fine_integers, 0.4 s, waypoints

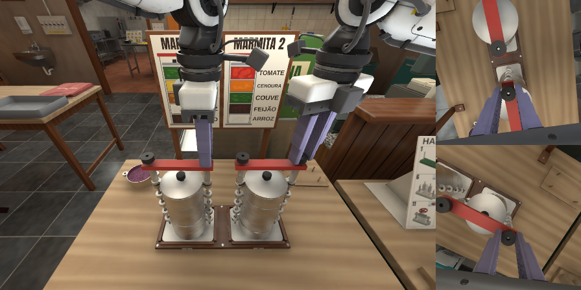R 433 -184 308, 0 0 -100, 34 -94 0, 26. L 432 25 307, 0 0 -100, -100 5 0, 26. Base. Head 0 37. Camera 156 0 547, 80 0 -61, 0 -100 0
43283,-18356,30788,-30954,-5357,-64,2629,43157,2489,30748,-21669,22745,10,2620,0,0,0,-17,6506

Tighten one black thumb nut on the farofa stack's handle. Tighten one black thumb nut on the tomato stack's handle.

43286,-18359,30484,-29938,9567,-77,1629,43216,2499,30441,-8632,30187,22,1620,7,8,-1,-24,6503
